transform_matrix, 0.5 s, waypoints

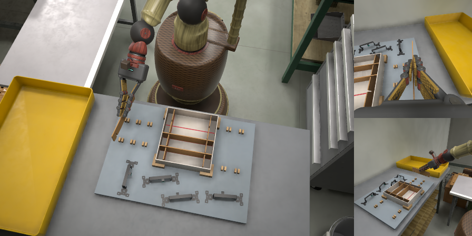R 593 -55 960, 80 3 -60, 4 -100 0, 2. Base. Camera 1030 310 1935, -44 -16 -88, -36 93 0
matrix: 0.598 0.036 0.800 0.593 0.018 -0.999 0.032 -0.055 0.801 -0.005 -0.599 0.960; gripper: 0.002
base: 0.000 0.000 0.000

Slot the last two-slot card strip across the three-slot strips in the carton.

matrix: 0.523 -0.494 0.695 0.566 -0.296 -0.869 -0.396 0.036 0.800 0.002 -0.601 0.960; gripper: 0.000
